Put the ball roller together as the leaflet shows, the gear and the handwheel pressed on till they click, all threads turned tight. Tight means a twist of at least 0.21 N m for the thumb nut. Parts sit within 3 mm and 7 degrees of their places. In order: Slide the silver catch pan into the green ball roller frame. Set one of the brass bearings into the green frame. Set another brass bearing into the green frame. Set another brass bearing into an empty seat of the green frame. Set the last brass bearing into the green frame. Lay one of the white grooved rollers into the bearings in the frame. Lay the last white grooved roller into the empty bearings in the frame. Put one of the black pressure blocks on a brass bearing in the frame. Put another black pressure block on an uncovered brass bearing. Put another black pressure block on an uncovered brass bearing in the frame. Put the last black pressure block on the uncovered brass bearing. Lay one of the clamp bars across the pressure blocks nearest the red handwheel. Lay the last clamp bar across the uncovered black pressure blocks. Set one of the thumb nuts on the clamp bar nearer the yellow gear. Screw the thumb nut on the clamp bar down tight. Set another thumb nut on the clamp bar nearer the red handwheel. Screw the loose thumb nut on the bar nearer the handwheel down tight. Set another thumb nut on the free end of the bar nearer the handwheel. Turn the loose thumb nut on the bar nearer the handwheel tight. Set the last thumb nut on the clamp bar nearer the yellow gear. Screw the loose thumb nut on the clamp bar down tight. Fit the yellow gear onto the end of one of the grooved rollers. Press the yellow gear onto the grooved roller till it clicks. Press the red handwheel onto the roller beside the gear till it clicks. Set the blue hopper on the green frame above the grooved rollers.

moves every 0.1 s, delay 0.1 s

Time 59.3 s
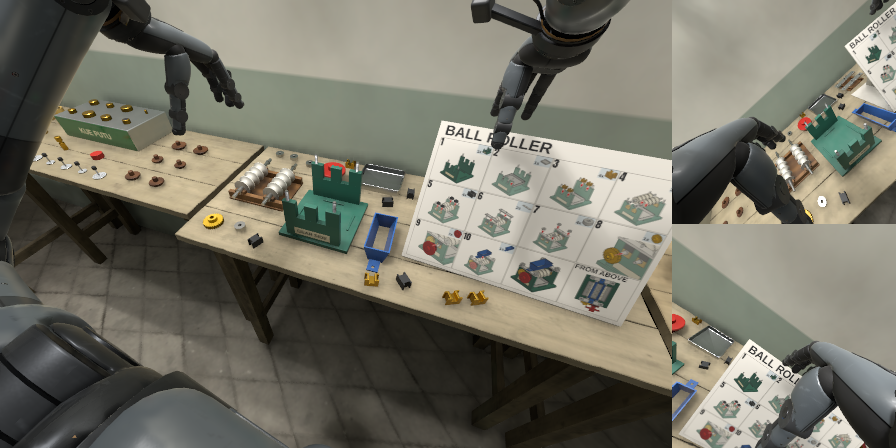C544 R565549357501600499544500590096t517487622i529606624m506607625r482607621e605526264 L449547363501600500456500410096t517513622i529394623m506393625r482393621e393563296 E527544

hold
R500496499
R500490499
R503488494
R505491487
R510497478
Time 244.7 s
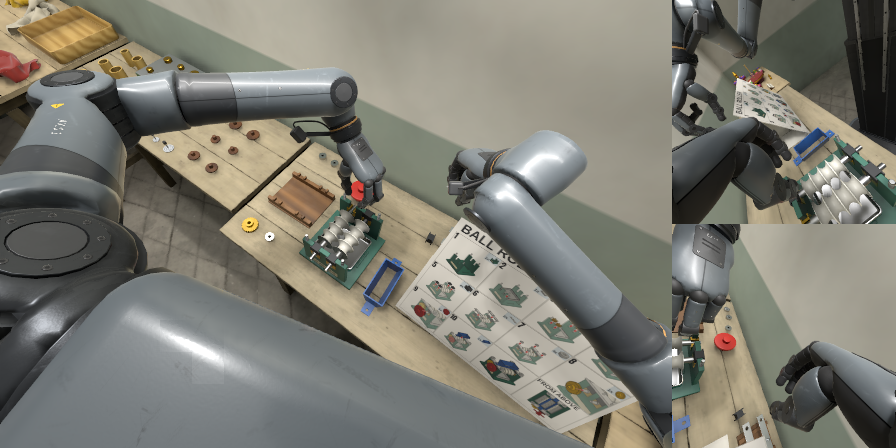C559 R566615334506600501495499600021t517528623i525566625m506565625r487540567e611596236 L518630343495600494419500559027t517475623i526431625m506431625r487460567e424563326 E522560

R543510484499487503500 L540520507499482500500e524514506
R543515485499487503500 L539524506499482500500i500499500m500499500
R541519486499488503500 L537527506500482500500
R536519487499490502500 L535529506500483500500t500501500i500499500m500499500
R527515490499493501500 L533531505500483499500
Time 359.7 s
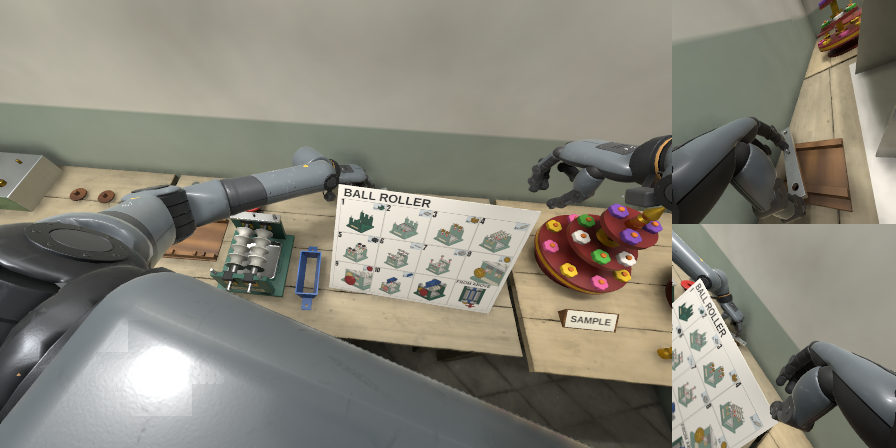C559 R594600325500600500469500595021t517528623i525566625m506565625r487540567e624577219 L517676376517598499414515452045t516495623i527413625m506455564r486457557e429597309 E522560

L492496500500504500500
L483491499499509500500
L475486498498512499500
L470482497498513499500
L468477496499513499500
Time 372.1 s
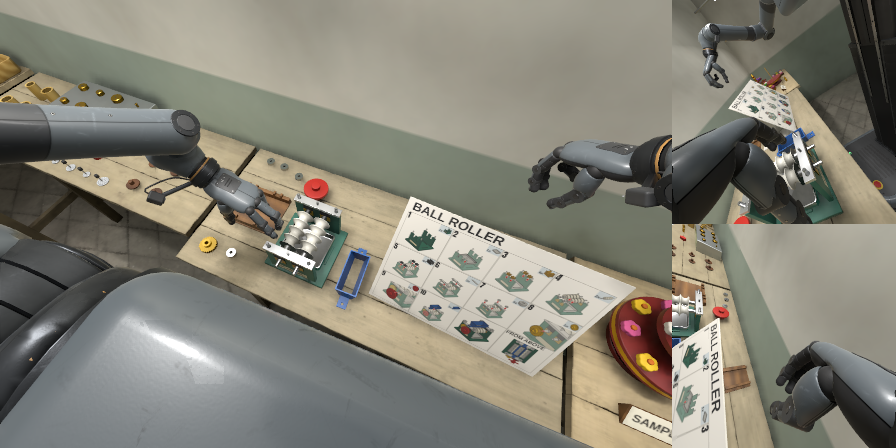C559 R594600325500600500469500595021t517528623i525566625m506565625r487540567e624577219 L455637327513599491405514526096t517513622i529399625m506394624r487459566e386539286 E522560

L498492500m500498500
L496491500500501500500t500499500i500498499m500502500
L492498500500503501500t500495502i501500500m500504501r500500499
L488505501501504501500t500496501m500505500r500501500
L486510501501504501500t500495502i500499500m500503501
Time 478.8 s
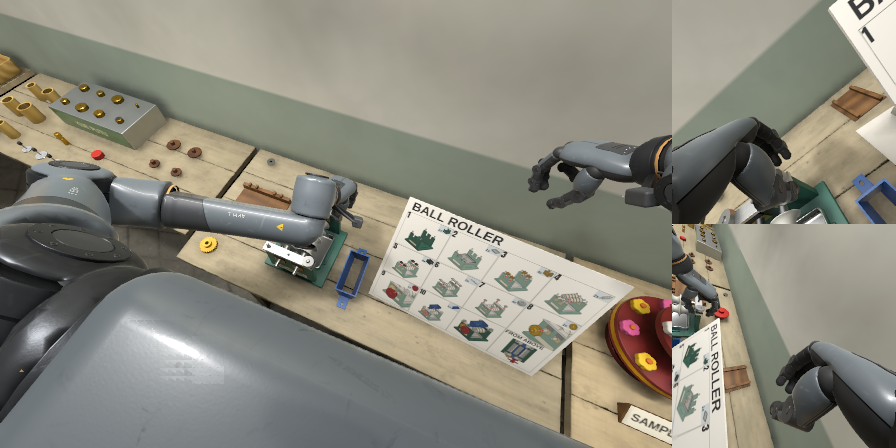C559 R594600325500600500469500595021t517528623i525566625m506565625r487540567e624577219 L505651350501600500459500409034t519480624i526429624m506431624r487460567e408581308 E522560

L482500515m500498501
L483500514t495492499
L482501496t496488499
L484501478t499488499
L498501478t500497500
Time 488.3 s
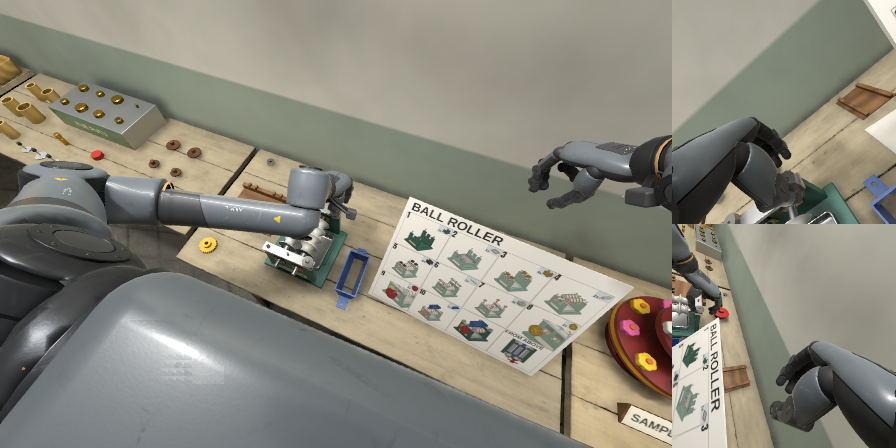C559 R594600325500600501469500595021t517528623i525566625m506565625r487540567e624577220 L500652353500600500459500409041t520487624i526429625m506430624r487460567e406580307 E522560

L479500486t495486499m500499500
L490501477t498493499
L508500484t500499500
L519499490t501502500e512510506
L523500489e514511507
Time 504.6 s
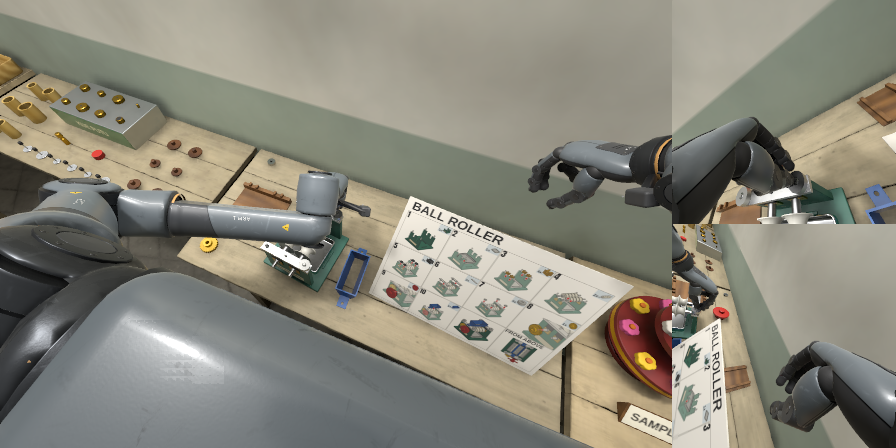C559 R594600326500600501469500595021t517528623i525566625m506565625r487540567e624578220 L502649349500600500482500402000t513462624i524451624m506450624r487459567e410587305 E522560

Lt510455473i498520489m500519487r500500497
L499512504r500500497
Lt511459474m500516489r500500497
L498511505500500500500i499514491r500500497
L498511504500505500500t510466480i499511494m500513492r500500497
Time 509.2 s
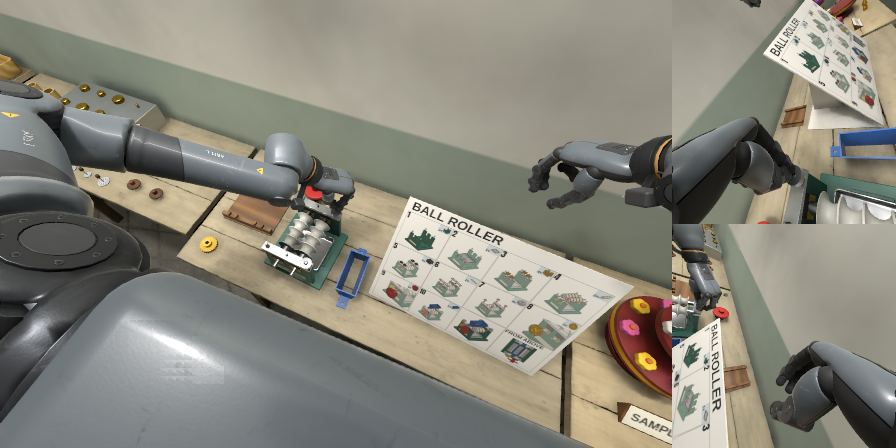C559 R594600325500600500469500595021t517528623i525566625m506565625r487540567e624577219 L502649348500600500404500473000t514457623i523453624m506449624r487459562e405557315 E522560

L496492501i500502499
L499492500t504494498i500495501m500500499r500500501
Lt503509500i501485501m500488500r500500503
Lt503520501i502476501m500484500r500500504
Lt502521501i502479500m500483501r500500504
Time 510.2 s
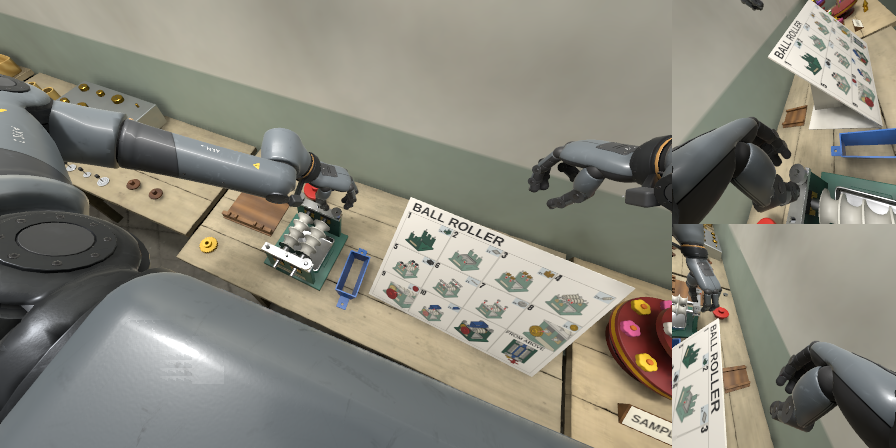C559 R594600325500600500469500595021t517528623i525566625m506565625r487540567e624577219 L501647348500600500404500473035t516479624i526428625m506428625r487460567e405555315 E522560

L499501502
L496501513
L493502522e506489507
L495507517
L498511506
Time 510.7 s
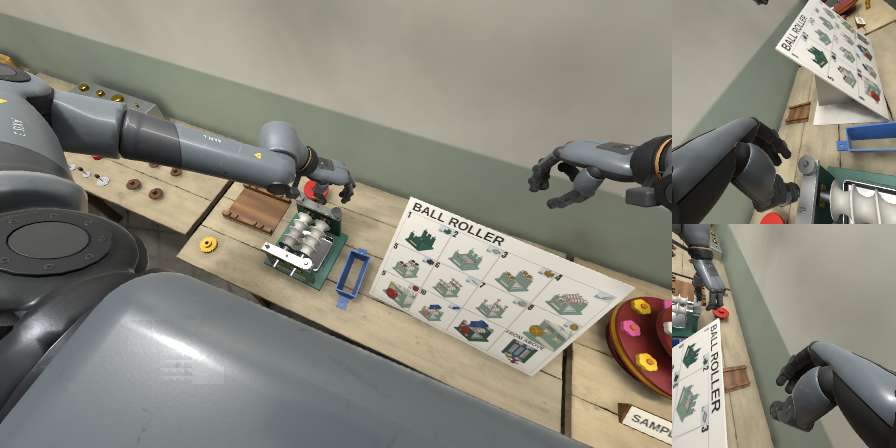C559 R594600325500600500469500595021t517528623i525566625m506565625r487540567e624577219 L499649354500600500404500473035t516479624i526428625m506428625r487460567e407552317 E522560

L499509500
hold
hold
hold
L505500487500493500500t501498500i500502500m500501500
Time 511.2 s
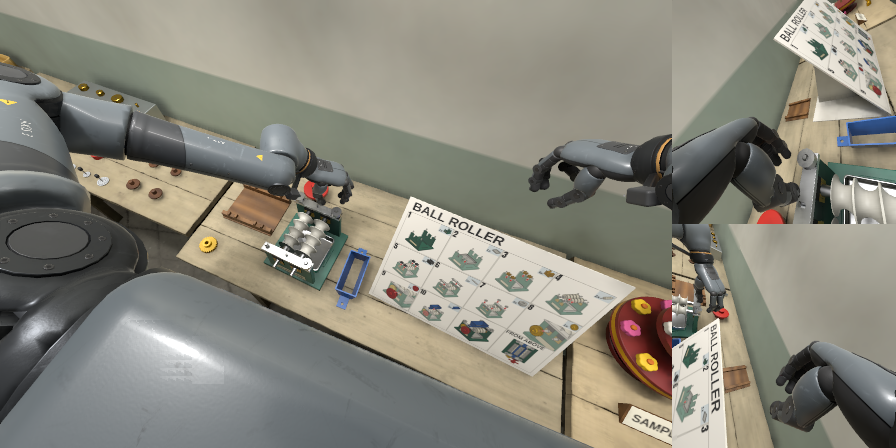C559 R594600325500600500469500595021t517528623i525566625m506565625r487540567e624577219 L499650354500600500404500473035t516479624i526428625m506428625r487460567e407554317 E522560

L509500477500485500500i500501500
L506500482500482500500
L502499494501482500500
L500500500501482500500
L501501501500482499500
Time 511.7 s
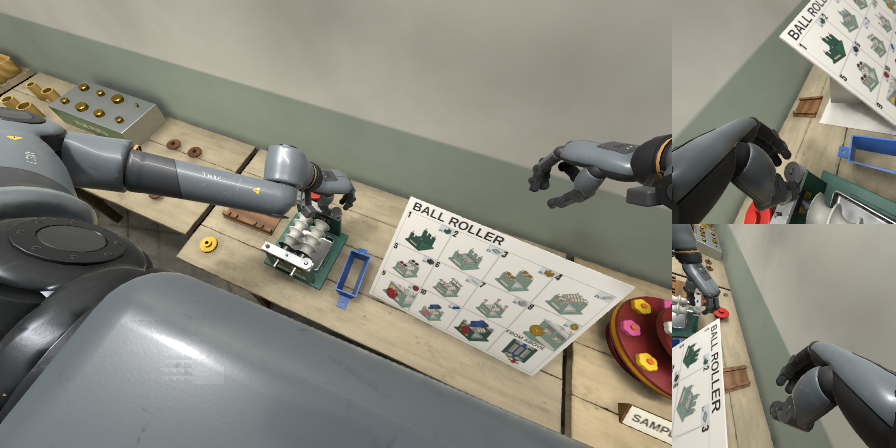C559 R594600325500600500469500595021t517528623i525566625m506565625r487540567e624577219 L501650348499600500417499445032t517477624i526429625m506429625r487460567e403566310 E522560

L501500501500482499500
L500500500500482500500
L500500499501482500500
L500500499501482500500
L500500500500482500500t500499500
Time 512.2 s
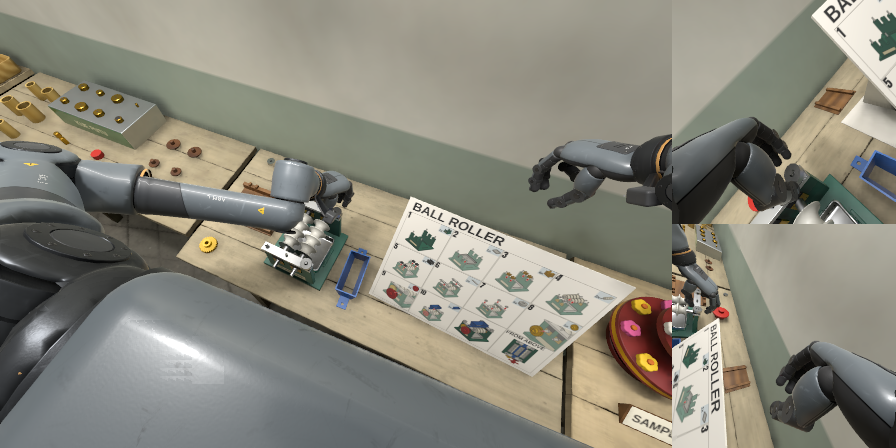C559 R594600325500600500469500595021t517528623i525566625m506565625r487540567e624577219 L501650348500600499443500417032t517478624i526429625m506429625r487460567e403575306 E522560

L501500501500482500500
L501500500500483500500
L501500500500483500500
L501500500501482500500
L500501500501482500500
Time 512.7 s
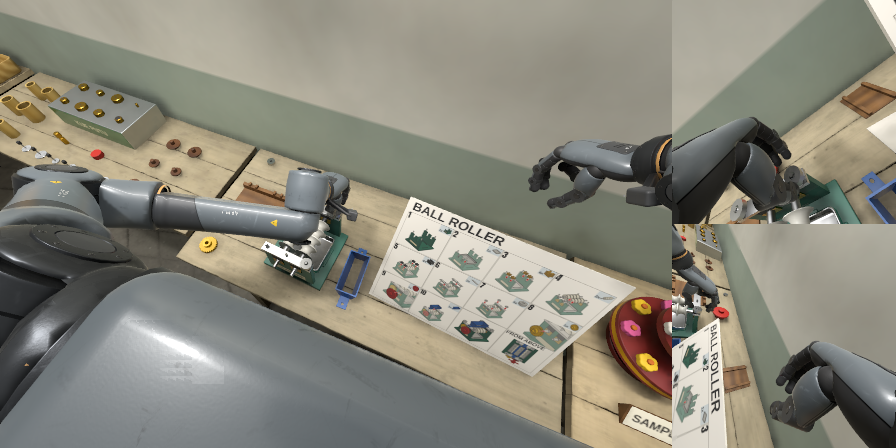C559 R594600325500600500469500595021t517528623i525566625m506565625r487540567e624577219 L502650348500600500471500404033t516478624i526429625m506429625r487460567e407583305 E522560

L500501500500483500500
L501501501500484501500t501498500
L501505501500490501500
L501508500e504503500
L500508500500500500500t502496500e501499501
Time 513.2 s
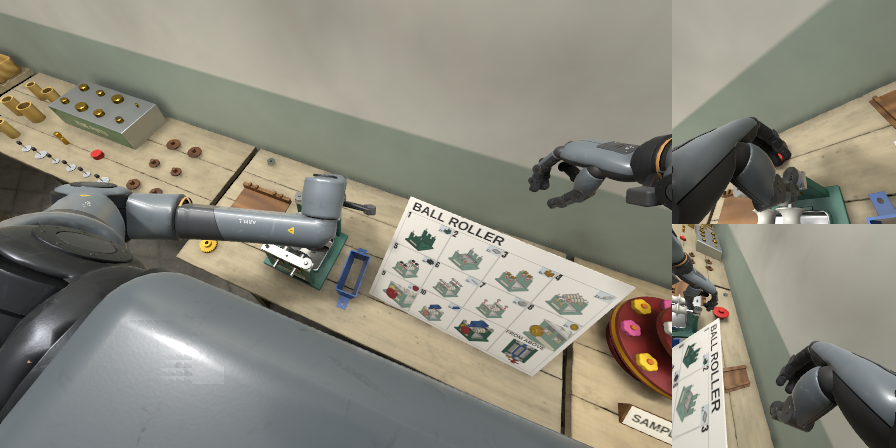C559 R594600325500600500469500595021t517528623i525566625m506565625r487540567e624577219 L502652348500600499493499400034t516479624i526429625m506429625r487460567e412590304 E522560

hold
Lt502495499
Lt501496499i500502500m500502500
Lt501492498i500504499m500502499r500500499
Lt501486497i499507498m500505498r500500497
Lt502479495i499509497m500508497
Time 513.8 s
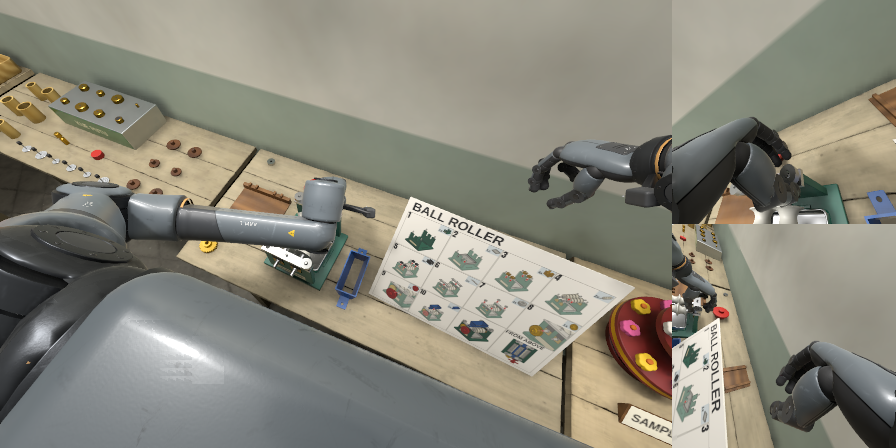C559 R594600325500600500469500595021t517528623i525566625m506565625r487540567e624577219 L501653348500600499493499400031t516479623i525432625m506431624r487459566e412589304 E522560

Lt502476494i499508498m500508497r500500497
Lm500505499r500500497
Li500505499r500500497
Lt505467487i499512496m500508497r500500497
Lt507458481i499516494m500512494r500500497
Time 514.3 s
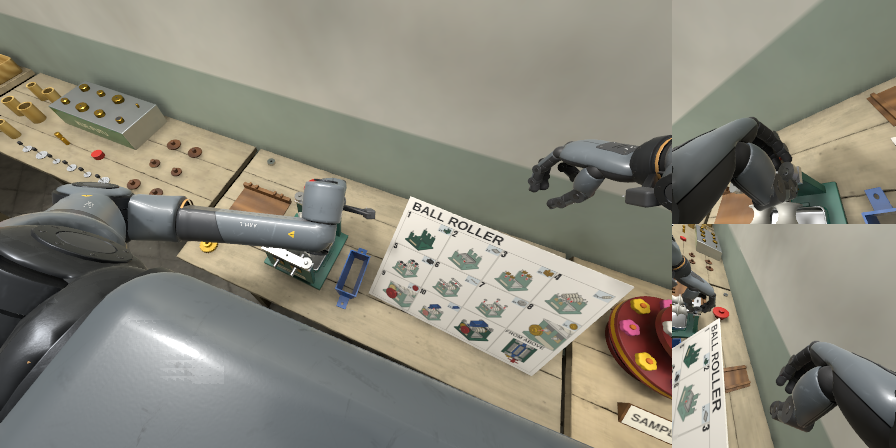C559 R594600325500600500469500595021t517528623i525566625m506565625r487540567e624577219 L502653347500600499493499400020t515474623i525438623m506439622r487459561e412590305 E522560

Lm500512494
Lt508456479i498519493m500514494r500499497
hold
hold
Lr500499499
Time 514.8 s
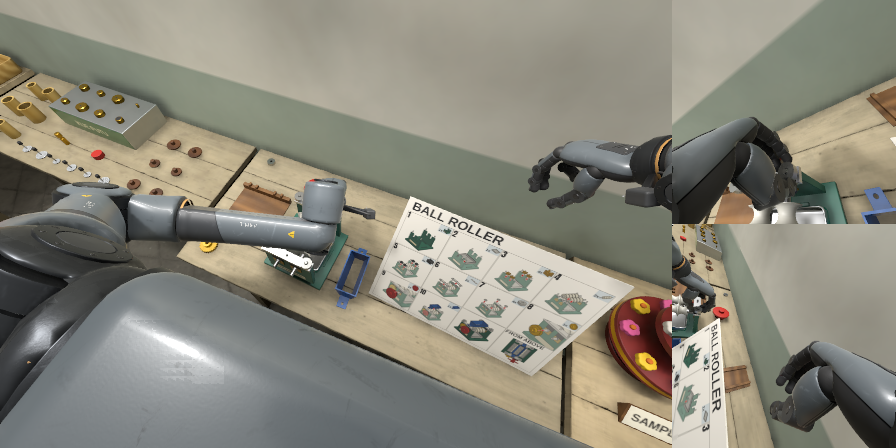C559 R594600325500600500469500595021t517528623i525566625m506565625r487540567e624577219 L502653347500600499493499400018t515474623i525439623m506440622r487458557e412590305 E522560

L500500505500506500500
L501500505500512500500
L501500505501514500500
L501500505501514500500
L502500505500512500500
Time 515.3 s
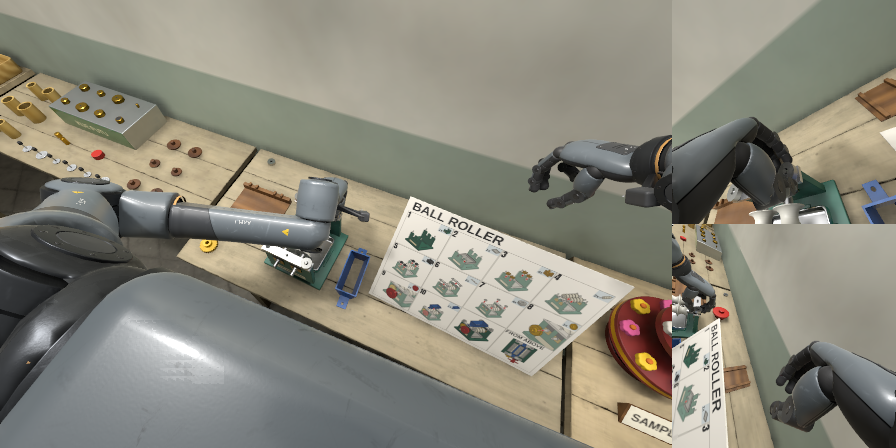C559 R594600325500600500469500595021t517528623i525566625m506565625r487540567e624577220 L502653347500600499478499403018t517474623i525439623m506441622r486458557e409586305 E522560

L502500505500510500500
L502500505501509500500
L503500505501509500500
L503500505501509500500
L503499505501509500500t502456478
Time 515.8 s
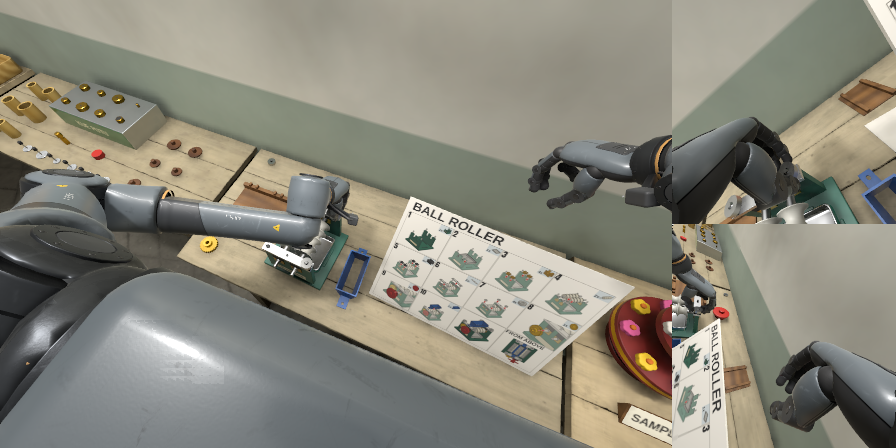C559 R594600325500600500469500595021t517528623i525566625m506565625r487540567e624577220 L502653348500600499462499408017t520474623i525439623m506442621r486458557e407582305 E522560

L503499504500508500500
L503500504500506500500
L503500504501504500500t500456479i498519492m500510495
L503499504501504500500
L503500504501504500500
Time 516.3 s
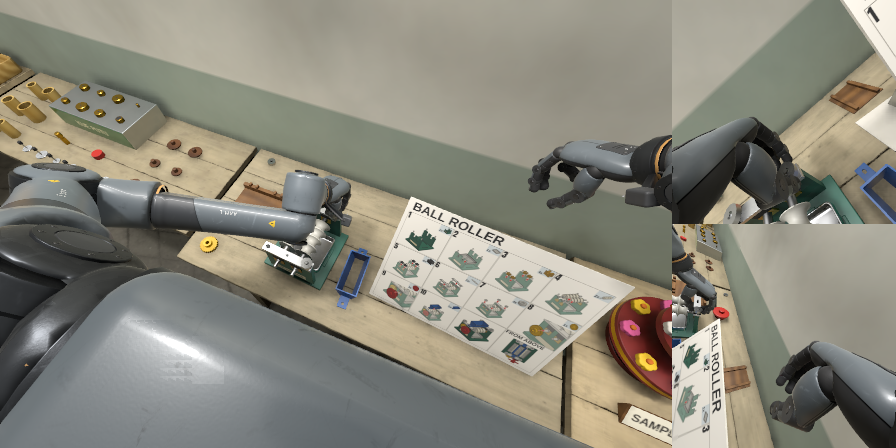C559 R594600325500600500469500595021t517528623i525566625m506565625r487540567e624577219 L502653347500600499454499411017t521473623i525438624m506442622r486458557e406580306 E522560

L503500505501505500500t499456479
hold
L503500504500504499500
L501501502500500500500t498456479
hold
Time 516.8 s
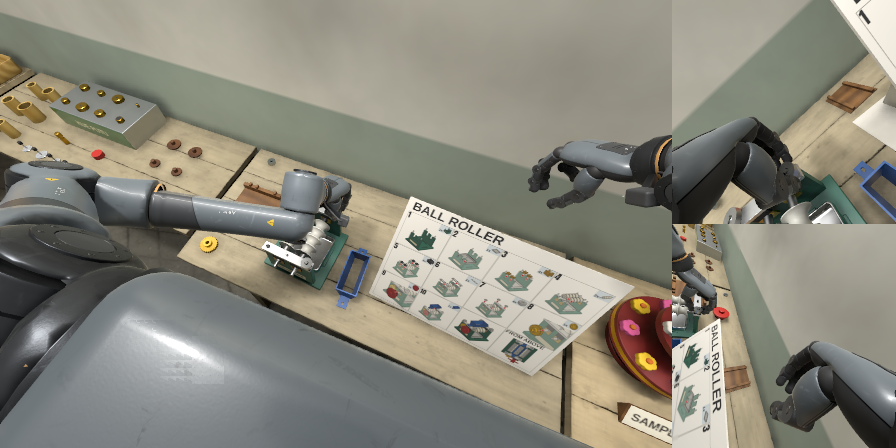C559 R594600325500600500469500595021t517528623i525566625m506565625r487540567e624577219 L502653347500600499452499412017t521473623i525438624m506441622r486458557e405580305 E522560

hold
Lt497457479m500512494
hold
Lt497462484i499517493m500510495
Lt498483495i500507498m500505498
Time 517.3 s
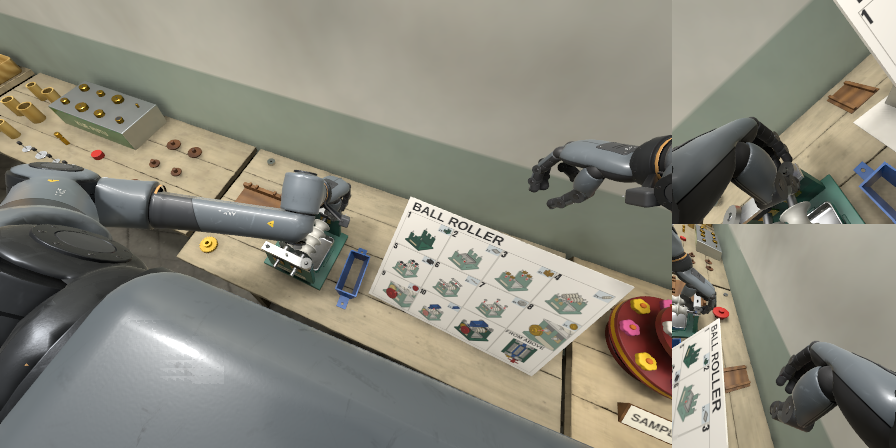C559 R594600325500600500469500595021t517528623i525566625m506565625r487540567e624577219 L502653347500600499453499412018t520473623i525438624m506440622r486458557e405580305 E522560

L501502503t501500500i500499500m500500501
Lt501501500m500499500
Lt500500499i500498500m500498500
Lt499500499i500497500m500497499
Lt499502499i500495500m500495500
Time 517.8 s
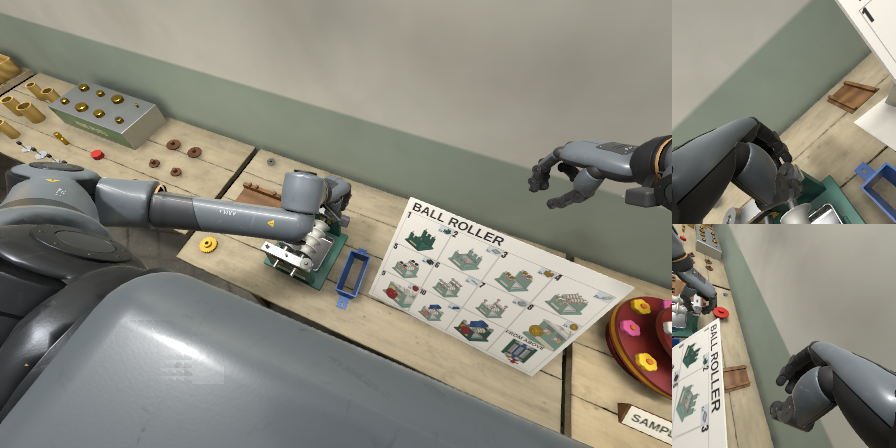C559 R594600325500600500469500595021t517528623i525566625m506565625r487540567e624577219 L502653347500600499452499412024t521478623i525436624m506439622r486458557e405580305 E522560

L500500500t497501500i500495501m500493502r500501505
L499494500t496500500m500493502r500502506
L499487501t495499501i500497501m500495502r500502507
L495486507t497498500m500497501r500501505
L488489515r500500504
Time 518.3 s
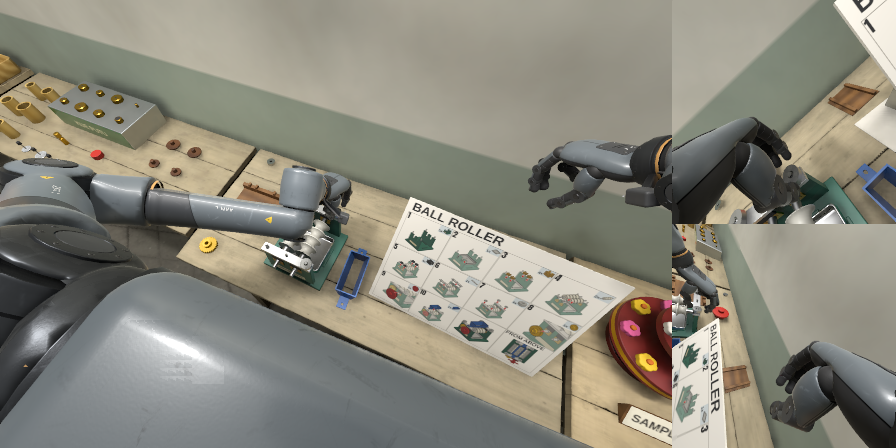C559 R594600325500600500469500595021t517528623i525566625m506565625r487540567e624577219 L500648349499600499451499413032t516478623i526430625m506430624r487460565e404577305 E522560

L481492524t501499500
L475495533
L471496538
L469496539i500499500m500499500e493477502
L471497537500494500500
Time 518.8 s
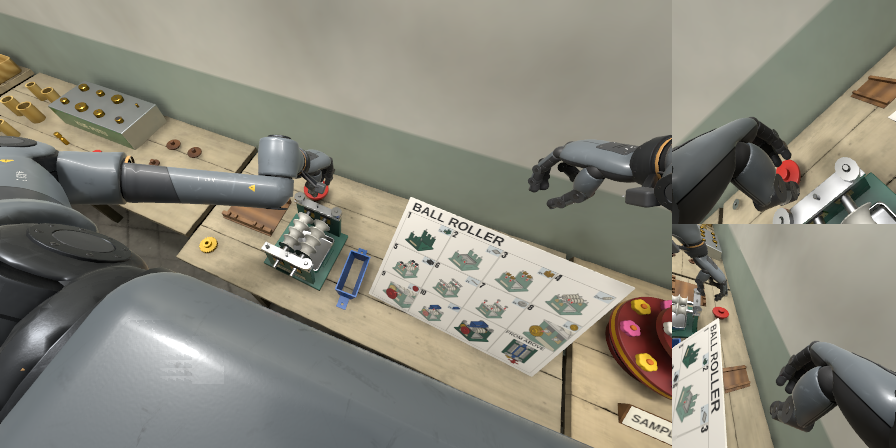C559 R594600325500600500469500595021t517528623i525566625m506565625r487540567e624577219 L485646368500600499452499412032t517478623i526429625m506429624r487460566e399567306 E522560

L473499534500487500500t500501500i500498500m500498500
L474502532500484500500i500499500
L475505532501483500500t500502500i500499500
L475508532501483500500i500499500m500499500
L475510532500483500500m500499500
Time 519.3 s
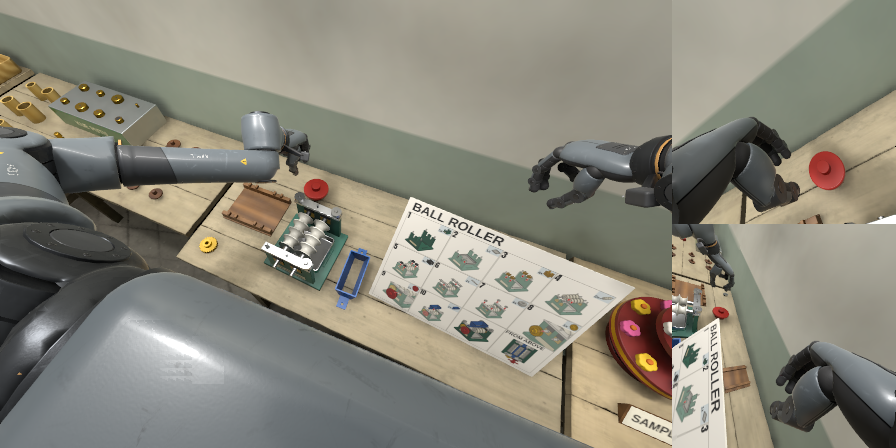C559 R594600325500600500469500595021t517528623i525566625m506565625r487540567e624577219 L471649386500600499481499402035t517479623i526427625m506427624r487460566e400568307 E522560

L476513531500482500500t500501500i500499500m500499500
L477515530501482500500t500501500i500499500m500499500
L477516530501483501500t500502500i500499500m500499500e515514508
L478517529501483501500i500499500m500499500e517514509
L478519529501482500500i500499500m500498500e520516509
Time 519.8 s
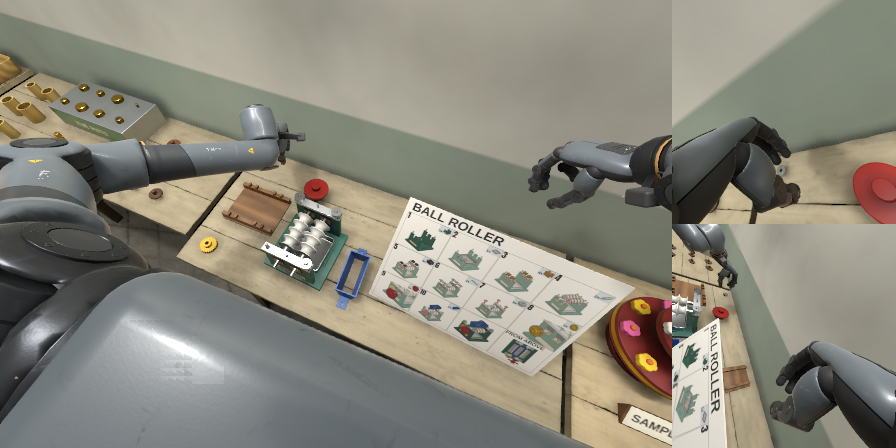C559 R594600325500600500469500595021t517528623i525566625m506565625r487540567e624577219 L459656401500600499511499401038t517481623i526426625m506426624r487460566e408575311 E522560

L478520529501482500500t500501500i500499500
L478520529501483500500t500501500i500498500
L479520528501483500500m500499500
L481518524501485501500t500502500
L486516519501488501500
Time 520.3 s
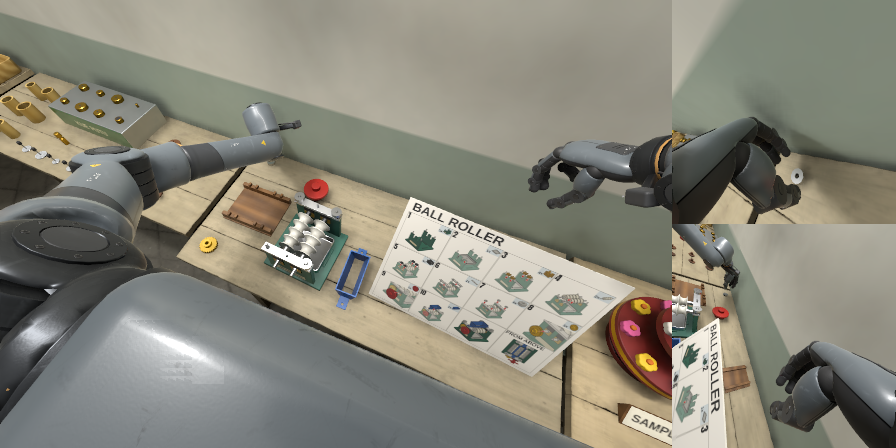C559 R594600325500600500469500595021t517528623i525566625m506565625r487540567e624577219 L446668417500600499544499410042t517482623i526424625m506424625r487460566e423584316 E522560

L492514512501492500500t500501500
L496513505
L498509501501499501500
hold
L501500500500500500500
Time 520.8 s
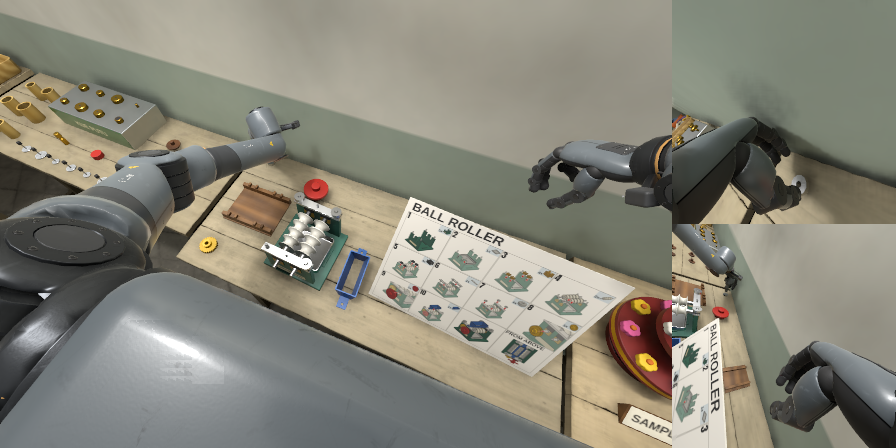C559 R594600325500600500469500595021t517528623i525566625m506565625r487540567e624577219 L444673419500600500549500413042t516483623i526424625m506424625r487460566e431588318 E522560

hold
hold
L499509497500499500500
L497518494i500501500
L498521496501499500500t501495500i500503500m500502500
